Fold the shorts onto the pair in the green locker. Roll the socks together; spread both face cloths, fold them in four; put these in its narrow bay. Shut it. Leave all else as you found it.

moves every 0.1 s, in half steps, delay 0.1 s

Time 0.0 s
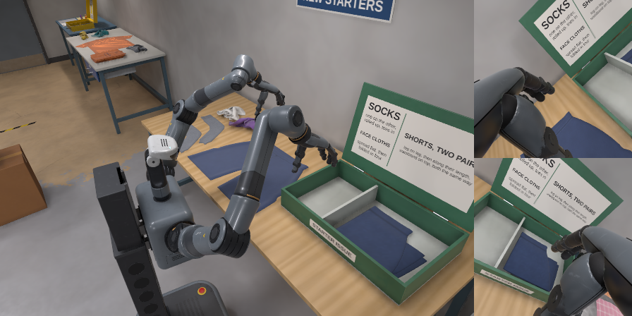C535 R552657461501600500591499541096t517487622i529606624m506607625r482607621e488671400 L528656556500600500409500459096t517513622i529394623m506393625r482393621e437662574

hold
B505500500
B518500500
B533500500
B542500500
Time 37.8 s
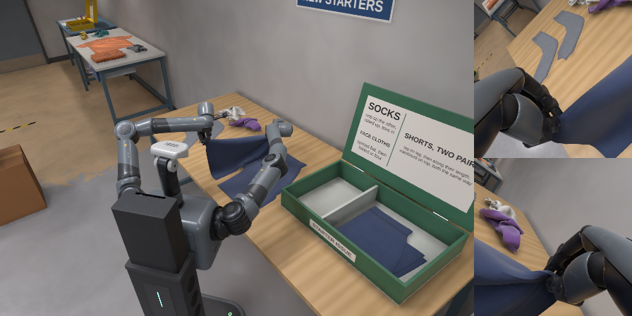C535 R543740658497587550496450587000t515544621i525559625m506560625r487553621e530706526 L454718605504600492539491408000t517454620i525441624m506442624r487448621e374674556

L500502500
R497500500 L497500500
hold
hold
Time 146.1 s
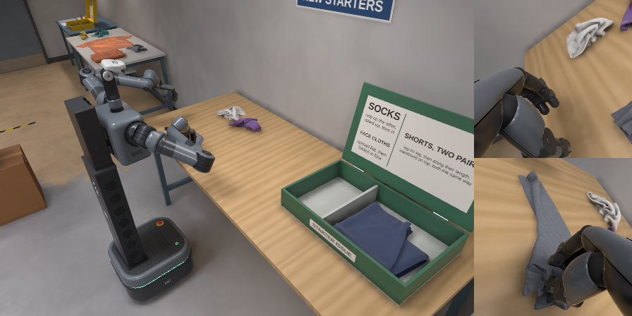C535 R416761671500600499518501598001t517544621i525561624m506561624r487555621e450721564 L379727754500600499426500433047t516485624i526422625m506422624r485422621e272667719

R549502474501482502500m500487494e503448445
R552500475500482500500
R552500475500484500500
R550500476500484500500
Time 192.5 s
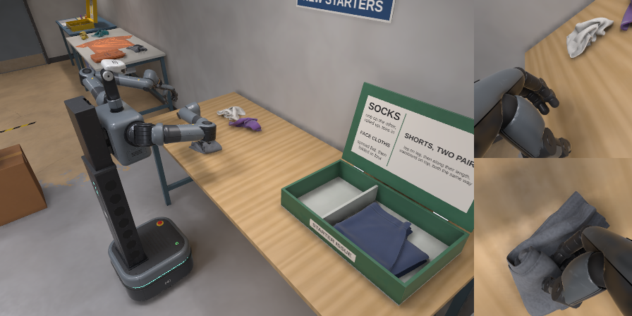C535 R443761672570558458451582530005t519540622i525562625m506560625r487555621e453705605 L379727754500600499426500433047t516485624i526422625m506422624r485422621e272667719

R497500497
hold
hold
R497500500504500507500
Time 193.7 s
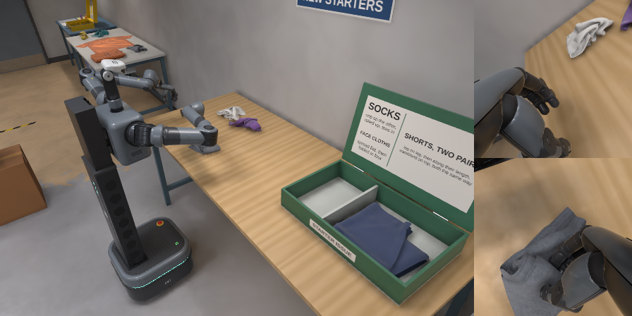C535 R439762673552580469432561541019t516529624i525564625m506564625r486564621e455707595 L379727754500600499426500433047t516485624i526422625m506422624r485422621e272667719

R498496501515502524500t500498500i500502500m500502500r500502500
R497498500515502524500t501498500i500504500m500504500r500504500
R497498500515500524500
R498498501515500524500t501498500i500503500m500503500r500504500
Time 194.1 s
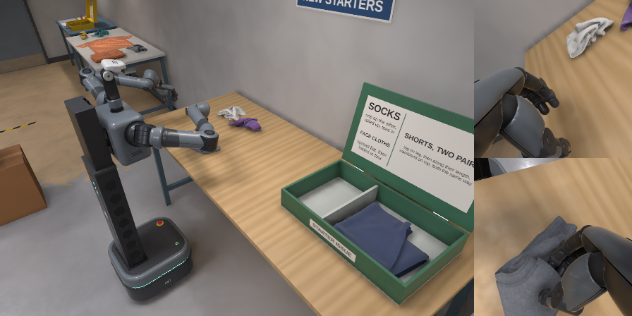C535 R438762673536590478423543547026t517525624i525568625m506568625r486568621e456709588 L379727754500600499426500433047t516485624i526422625m506422624r485422621e272667719

R498498501515500524500r500502500
R500498500515500524500t500498500i500502500m500502500r500502500
R500498500515500524500
R500498500513500525500t500498500i500502500m500502500r500502500
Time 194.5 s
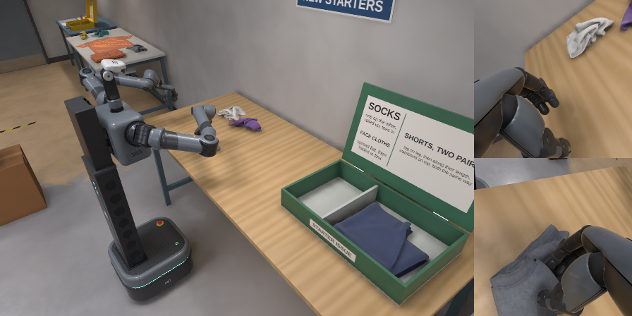C535 R437762674520597489417523551030t517523624i526570625m506570625r485570621e455712582 L379727754500600499426500433047t516485624i526422625m506422624r485422621e272667719

R500498500513500525500i500502500r500502500
R500498500515500524500t500498500i500502500m500502500r500502500
R500500500514500522500
R498500501514502522500
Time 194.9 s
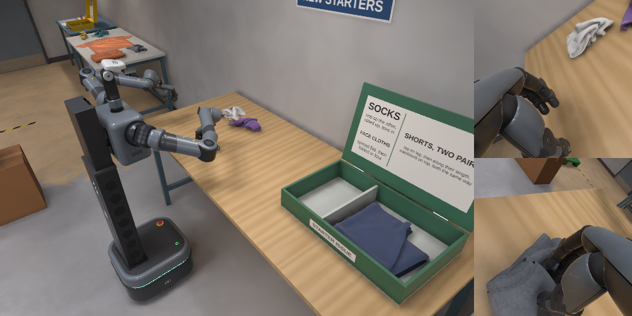C535 R437761675502600499414502552034t517521624i526572625m506572625r485573621e454716577 L379727754500600499426500433047t516485624i526422625m506422624r485422621e272667719

R497502503514502522500
R498502501510500515500
R500496500t500498500i500502500m500501500r500502500
R502476499502500506500
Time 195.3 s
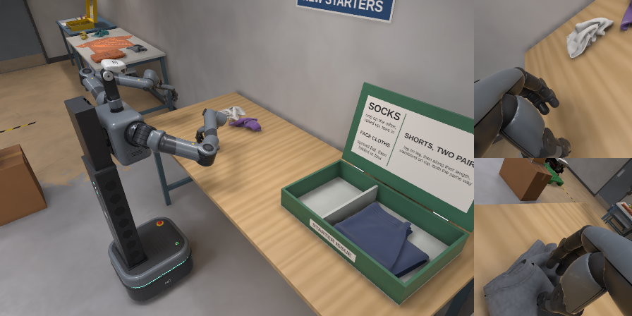C535 R436761675491599506415489552036t517521624i526573625m506573625r485573621e453719575 L379727754500600500426500433047t516485624i526422625m506422624r485422621e272667719

R505456496505502509500t500498500m500502500
R512450490506508510500t500495500i500504500m500505500r500504500
R523456483506514510500t500498500i500502500m500502500r500502500e502482465
R533470474505518509500t500494500i501506500m500506500r499506500
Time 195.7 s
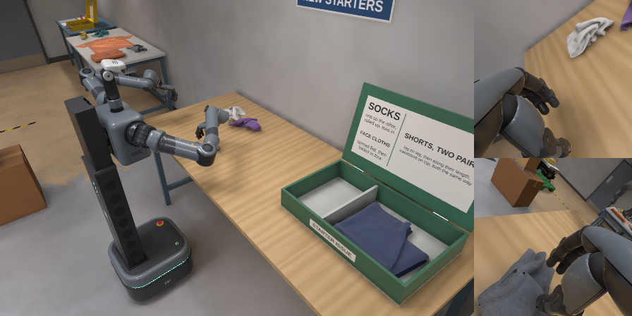C535 R438752673485598511419481556043t517517624i526577625m506577625r485577621e453716570 L379727754500600499426500433047t516485624i526422625m506422624r485422621e272667719

R542482469504518507500t500499500i500502500m500501500r500502500
R545490467504516505500t500494500i501506500m500506500r499506500
R544494468503514503500
R527498480501510502500
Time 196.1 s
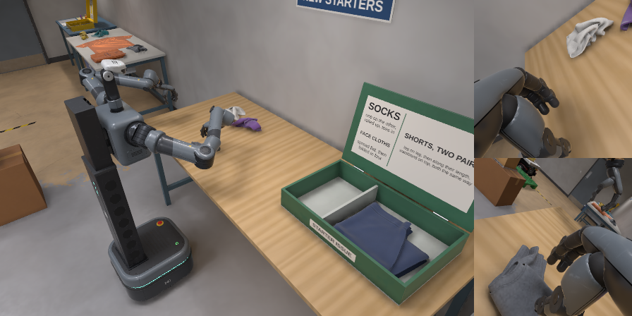C535 R447749667483597516427476564054t516512624i527582625m506582625r484582621e452714561 L379727754500600499426500433047t516485624i526422625m506422624r485422621e272667719

R509500492
hold
hold
hold
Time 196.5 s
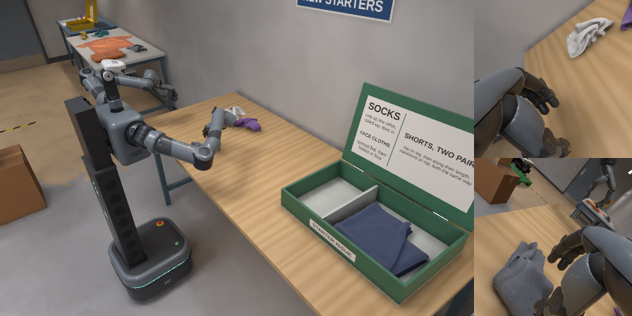C535 R448749666483597516429476566056t516510624i527583625m506583625r484583621e451714560 L379727755500600499426500433047t516485624i526422625m506422624r485422621e272667719

R499506496500512500500
R496514493500524500500t500499500m500501500
R492520491501528502500
R494524492501528502500
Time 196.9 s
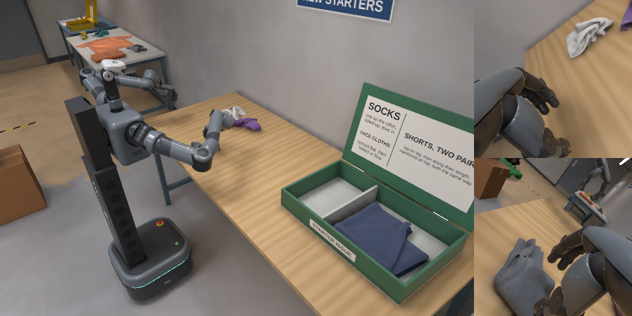C535 R448752665485597519438476575057t516510624i527583625m506584625r484584621e449713554 L379727754500600499426500433047t516485624i526422625m506422624r485422621e272667719

R496528495500528500500
R497530497499528498500
R497532500496518498500e497492490
R496534501495506497500
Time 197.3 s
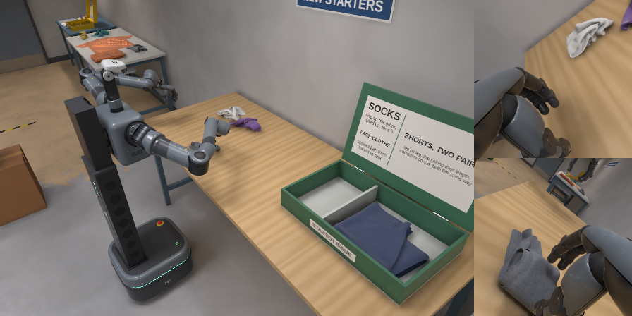C535 R447758664488597520453477585058t516510624i527583625m506584625r484584621e447712549 L379727754500600500426500433047t516485624i526422625m506422624r485422621e272667719

R497536505493500495500
R497536505492500496500
R498522504495500497500
hold
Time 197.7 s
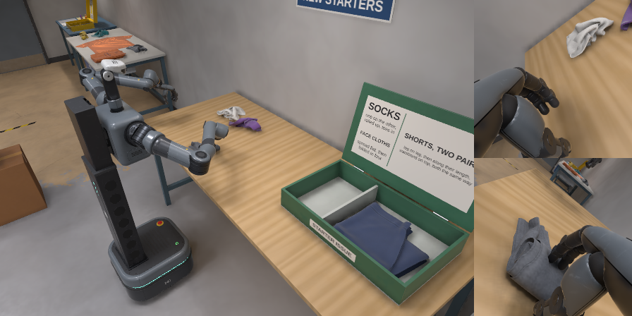C535 R447765665491598515453482586058t516510624i527584625m506584625r484584621e448714551 L379727755500600499426500433047t516485624i526422625m506422624r485422621e272667719

hold
hold
R500504500
R500506500i500501500
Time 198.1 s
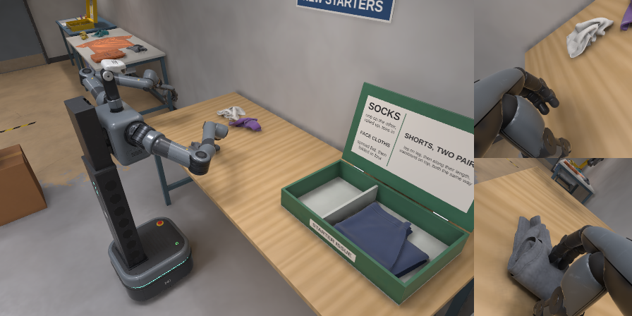C535 R447765665491598515453482586058t516510624i527584625m506584625r484584621e448714551 L379727754500600500426500433047t516485624i526422625m506422624r485422621e272667719

R498506501
R498506501
hold
R500504500
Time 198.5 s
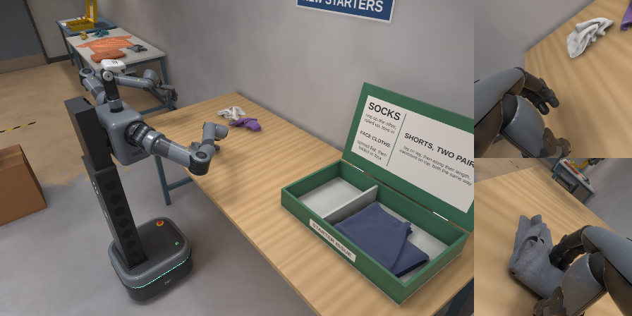C535 R446766665491598515452482586058t516510624i527584625m506584625r484584621e448715551 L379727754500600500426500433047t516485624i526422625m506422624r485422621e272667719

R500504500
Rt500502500i500497500m500497500r500497500
Rt501504500i500498500m500499500r500495500
Rt501515499i499492500m500496499
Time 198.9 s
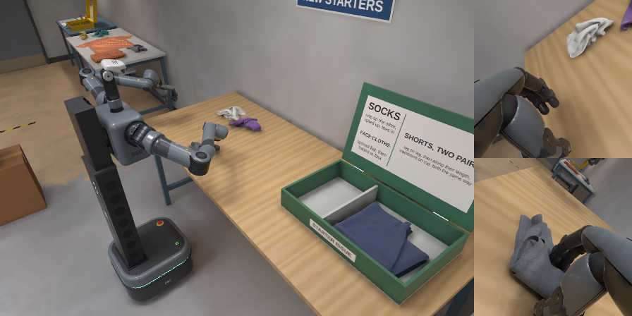C535 R446766665491598516452482586055t517511624i527583625m506583625r484581621e448715551 L379727754500600500426500433047t516485624i526422625m506422624r485422621e272667719

Rt500500499i500499500m500499500r500499500
R500504500t500509499i499493500m500495500r500496500
Rt501519496i499486498m500491499r501494500
Rt502529493i498480497m500488498
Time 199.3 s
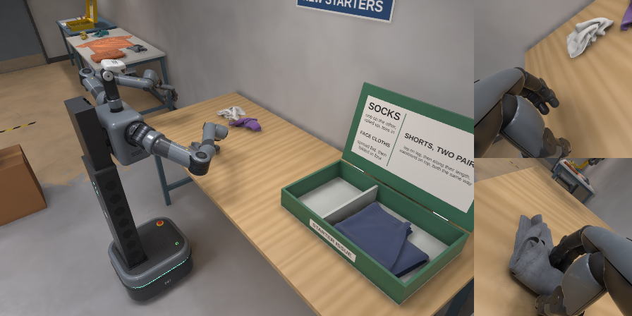C535 R446766665491598516452482586037t517524623i526577625m506578624r485576621e448715552 L379727754500600500426500433047t516485624i526422625m506422624r485422621e272667719

R502506499t502520495m500490498r501494500
Rt501505499i499491499m500493499r501493500
Rt500496502i500496500m500495500r501492500
Rt499495502i500497500m500497501
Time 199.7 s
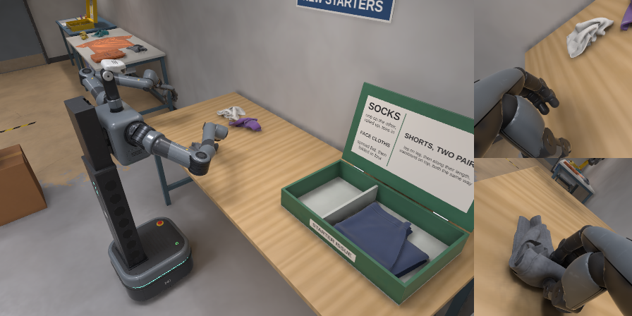C535 R446766666491598516452482586014t518537620i525567624m506569623r486568621e448715552 L379727754500600500426500433047t516485624i526422625m506422624r485422621e272667719

Rt499494502i500499500m500499501r500499500
Rt499490503i500503501m500503501r500505500
Rt499487502i501506501m500505501r499508500
Rt500489502i501506501
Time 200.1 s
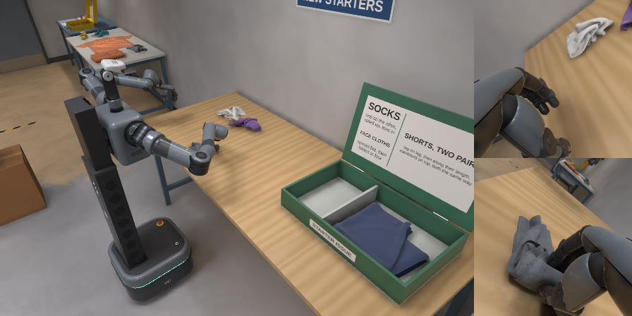C535 R446766665491598516453482586027t517526623i526569624m506571624r485570621e448715552 L379727754500600500426500433047t516485624i526422625m506422624r485422621e272667719

Ri501506500m500504500
Rt500498500
hold
Rt500504500i500500501m500499501r500497500
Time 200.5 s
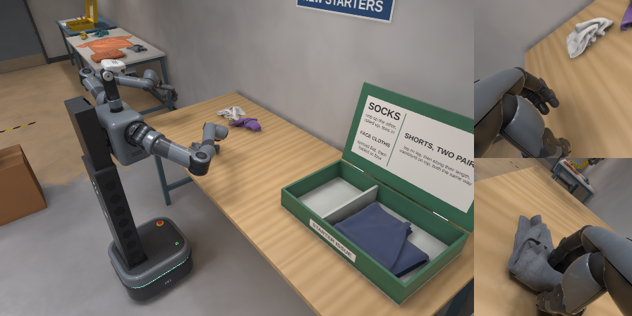C535 R447766665491598516453482586037t517520624i526573624m506574624r485573621e448715551 L379727754500600500426500433047t516485624i526422625m506422624r485422621e272667719

Ri500497501m500496501
Rt500503500r500497500
Rt500507499i500497500m500498500r500495500
Rt501516496i499493498m500496498r500495500
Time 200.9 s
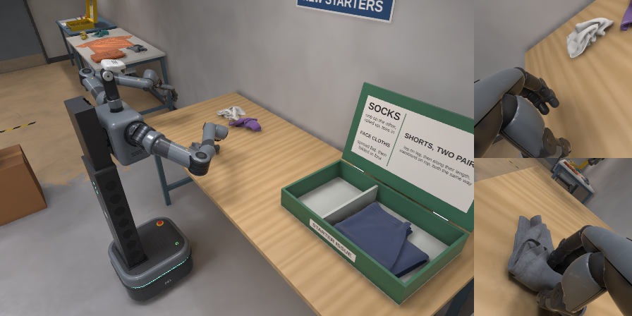C535 R446766665491598516453482586029t517525624i526570625m506571625r485569621e448715552 L379727754500600500426500433047t516485624i526422625m506422624r485422621e272667719

Rt502526492i499486496m500492497
Rt504532486i498481494m500489496r500498500
Rt504528486i498481493m500489497r500498500
R502506499i498480493m500490497r500497500
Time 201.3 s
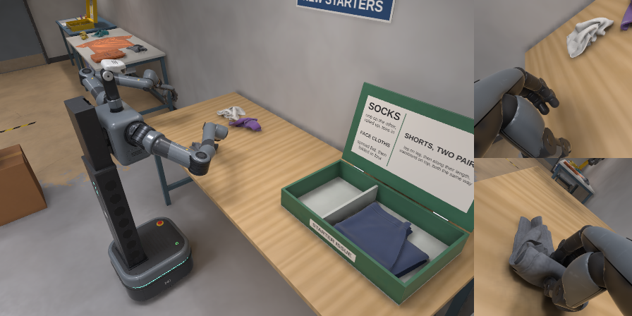C535 R446766666491598516452482586007t518542619i525565623m506566623r486565621e448715552 L379727754500600500426500433047t516485624i526422625m506422624r485422621e272667719

Rt504524487m500490497
Rt504525486i498479493m500489497r500497500
Rt504526486m500488497r500497500
Ri498478492m500488496r500497499
Rt504528485i498478492m500488496r500497499
Ri498477492
Rm500488496r500497500
Rt504529484m500487495
Ri498476491r500497500
Rm500487495r500497499
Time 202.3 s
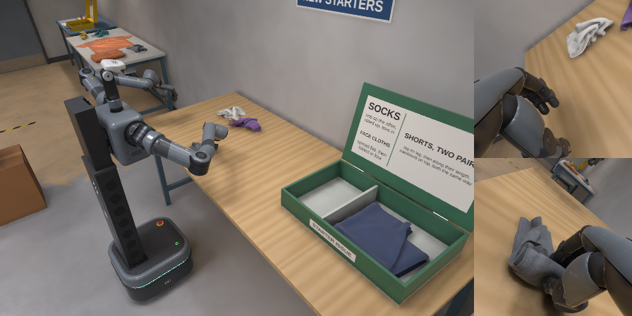C535 R446766666491598516453482586006t518541621i525564625m506564624r486560621e448715552 L379727754500600500426500433047t516485624i526422625m506422624r485422621e272667719

hold
Rt505530483i498476490m500487495r500497499
hold
Rm500487495
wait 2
R500500500488500495500
R498492501478500490500t504531483m500487495
R498488504476500487500
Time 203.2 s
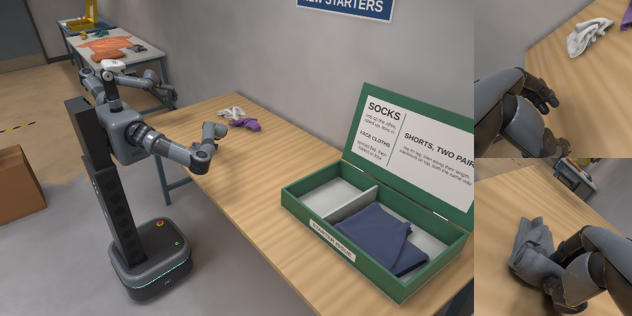C535 R446765665494599509452490587006t518541621i525564624m506563624r486560621e449713554 L379727754500600500426500433047t516485624i526422625m506422624r485422621e272667719

R498484504476500487500m500487495
R498482504477498485500i498476490r500497500
R495480504477498485500t505532482
R494480505477496488500m500487495
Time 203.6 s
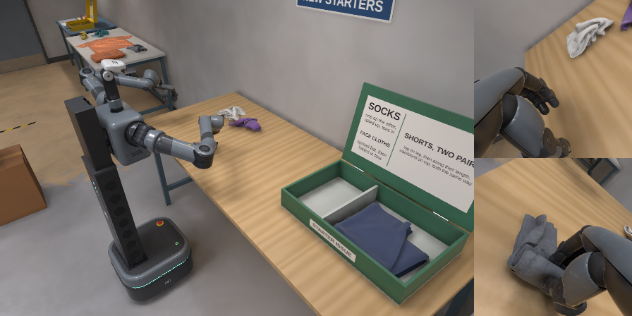C535 R446762666505600492452510587006t518540621i525563624m506562624r486559622e452710561 L379727754500600500426500433047t516485624i526422625m506422624r485422621e272667719

R494480508477494488500r500498499
R491480511478494487500i498476490
R488478510478494487500t505534481r500498499
R488482510478494487500
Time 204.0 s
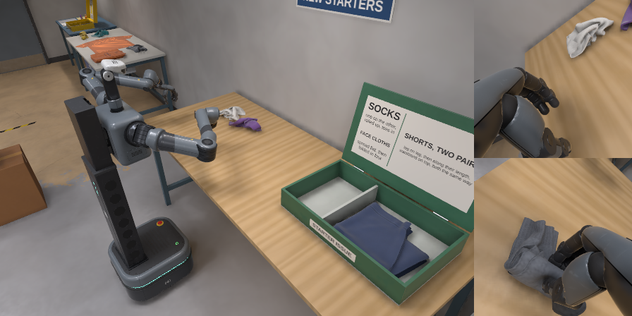C535 R445757667514596476450528582005t518540622i525562624m506561624r486558621e455708571 L379727754500600500426500433047t516485624i526422625m506422624r485422621e272667719

R486486512478492487500
R486492512480492486500
R485496510480490486500
R485498510480490486500m500487494r500498500
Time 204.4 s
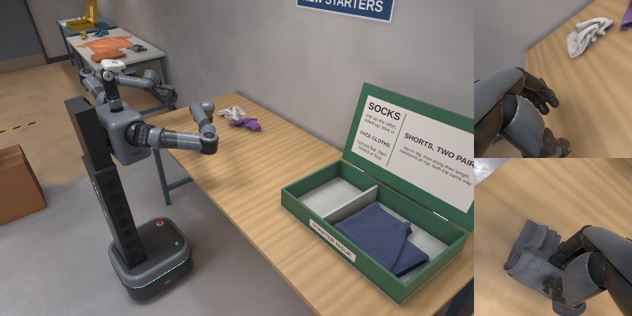C535 R442755669526589463449545573005t518540622i525562624m506561624r486558621e457706582 L379727754500600500426500433047t516485624i526422625m506422624r485422621e272667719

R485500510480490486500
R483502511480490486500
R482500513481490487500i498477490m500488495r500498499
R482500513483488486500
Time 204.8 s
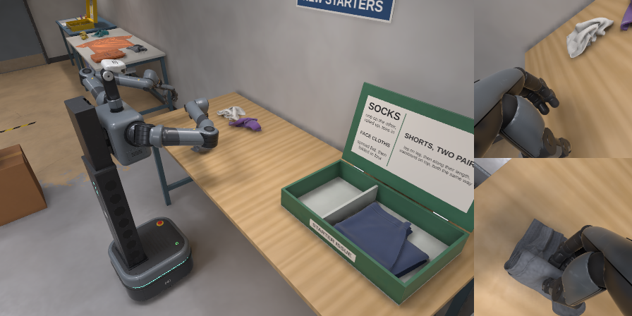C535 R439755671538580453450561562005t518539622i525561624m506561624r487557622e456704594 L379727754500600500426500433047t516485624i526422625m506422624r485422621e272667719

R479502512481488484500t505535480
R478508514483486486500m500488495
R476512515484484484500
R478516514484484484500
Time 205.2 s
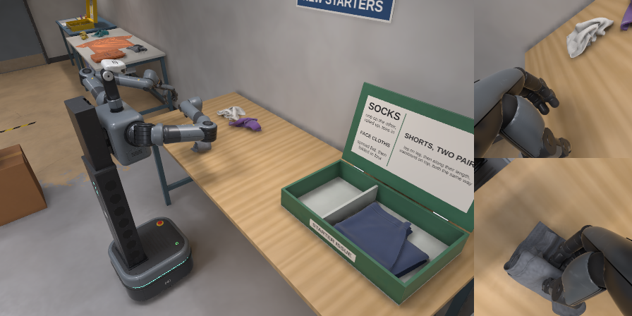C535 R436756674551568448452573549005t518539622i525561624m506561624r487557621e453703605 L379727754500600500426500433047t516485624i526422625m506422624r485422621e272667719

R478518514486486486500
R478522514490486488500e483484545
R481524511491486489500e487472537
R490514506495492494500
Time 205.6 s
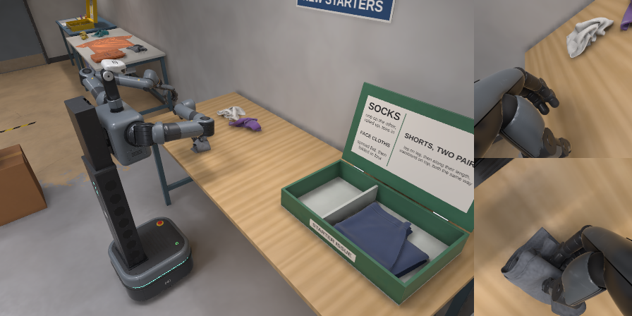C535 R431760676562558448455582537005t518539622i525561624m506560624r487557621e450701615 L379727754500600500426500433047t516485624i526422625m506422624r485422621e272667719

hold
hold
hold
hold
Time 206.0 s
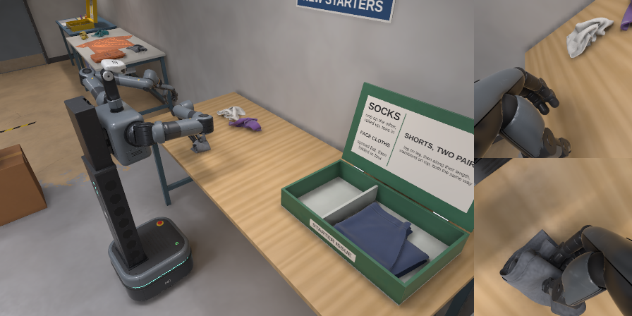C535 R431761677563557448456582536005t518539622i525561624m506560624r487557621e449700616 L379727754500600500426500433047t516485624i526422625m506422624r485422621e272667719

R497500500505500506500t504533482i498479491
R496502501510500512500t504530485i498481493m500490496
R497502503513500515500t502523490i499485495m500492497r500500499
R495502504514500517500t500506498i500494499m500498500r500504500
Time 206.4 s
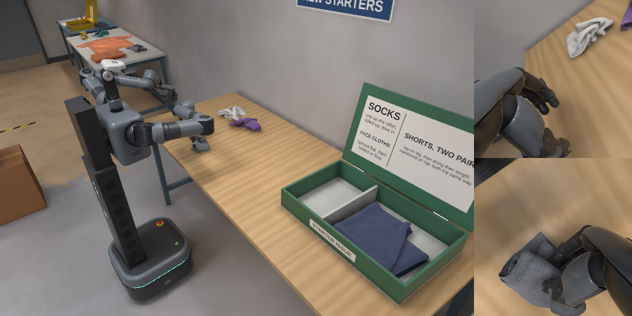C535 R430761677559565452450576541006t518539622i525561624m506561624r487557621e451701612 L379727754500600499426500433047t516485624i526422625m506422624r485422621e272667719

R495500504514500517500t499494501i500501500m500501500r499506500
R494500502514498517500t499493501m500501500
R497500503515500518500t499491501i500503500m500503500r500504500
R498498501517500520500r500502500
